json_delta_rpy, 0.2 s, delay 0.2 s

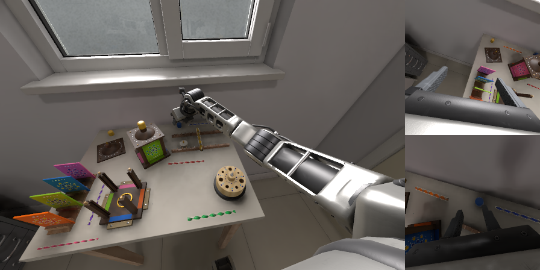R 671 -44 68, 52 30 -80, 44 -90 -5, 43. L 392 420 255, 64 1 -77, 2 -100 0, 110. Base. Camera 120 -21 473, 71 -18 -68, -25 -97 0

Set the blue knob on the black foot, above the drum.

{"right": {"position": {"x": 9.0, "y": -0.2, "z": -3.3}, "rotation": {"roll": 0.0, "pitch": -1.4, "yaw": -2.1}}}
